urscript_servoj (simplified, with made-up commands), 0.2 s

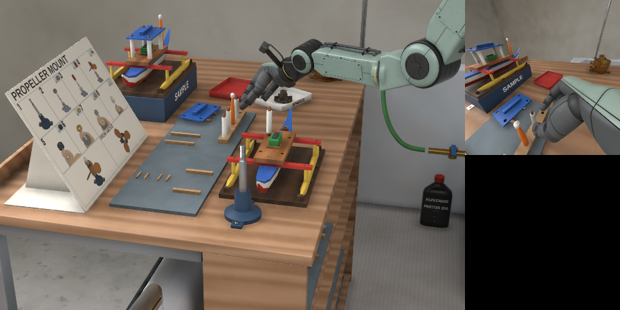R joints 21 20 65 -10 -34 67, 754 -245 73, 60 23 -76, 36 -93 0, 17, tips 19 31 149, 20 82 150, 8 52 89, -13 48 80. Torso joints 775. Base. Camera -32 1499 804, 39 -82 -42, -91 -42 -1
servoj([0.3748, 0.3563, 1.1323, -0.1756, -0.5873, 1.1748])
rq_move(217)
set_thumb([0.019, 0.031, 0.149])
set_index([0.020, 0.082, 0.150])
set_middle([0.008, 0.052, 0.089])
set_ring([-0.013, 0.048, 0.080])
set_torso([0.775])
set_base([0.000, 0.000, 0.0000])

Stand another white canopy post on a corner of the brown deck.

servoj([0.3591, 0.3868, 1.0502, -0.2161, -0.5393, 1.2233])
rq_move(224)
set_thumb([0.019, 0.033, 0.149])
set_index([0.020, 0.080, 0.150])
set_middle([0.008, 0.052, 0.088])
set_base([0.000, 0.000, 0.0001])
